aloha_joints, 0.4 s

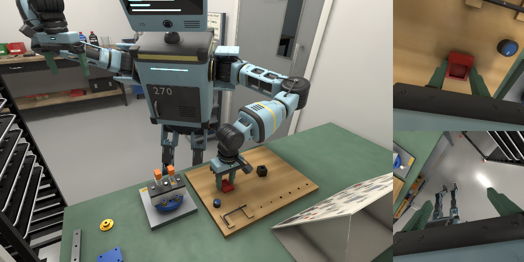R joints 137 47 -83 98 117 -115 58, 410 -257 410, 0 0 -100, 0 -100 0, 110. L joints 103 55 -103 105 -96 75 -91, 455 293 34, 0 0 -100, 61 -79 0, 43. Torso joints 481. Base. Camera 1008 296 603, -83 -16 -53, -19 98 0
[1.800, 0.958, -1.806, 1.840, -1.670, 1.310, -1.583, 0.39, 2.391, 0.820, -1.443, 1.707, 2.045, -2.013, 1.020, 1.00, 0.481, 0.000, 0.000, 0.000]

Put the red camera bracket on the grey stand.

[1.840, 0.968, -1.795, 1.857, -1.637, 1.348, -1.584, 0.31, 2.390, 0.820, -1.443, 1.707, 2.044, -2.012, 1.020, 1.00, 0.481, 0.000, 0.000, 0.000]
